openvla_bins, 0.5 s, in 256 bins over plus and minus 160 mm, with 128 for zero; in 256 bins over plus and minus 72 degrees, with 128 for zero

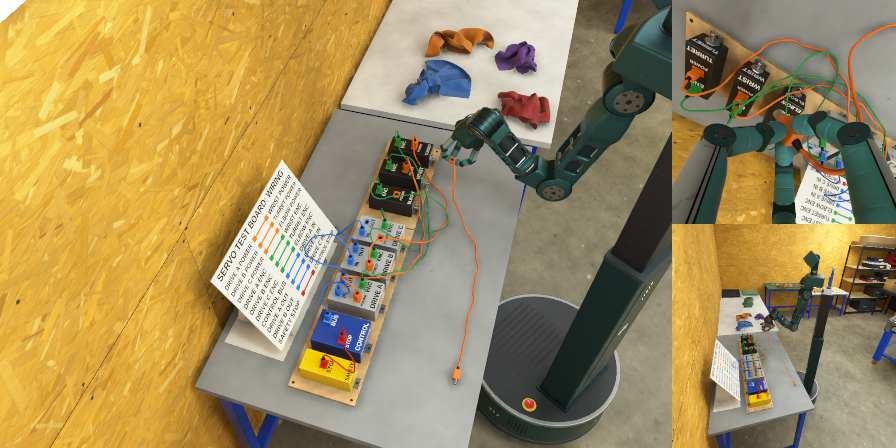R 340 -195 1814, -26 49 83, -31 77 -56, 9, tips 0 -6 147, 14 8 150, -13 8 150. Base. Camera 1556, -5 -62 -78

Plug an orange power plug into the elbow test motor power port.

65 154 155 75 127 138 30 128 127 129 129 129 129 128 129 128 128 128 128
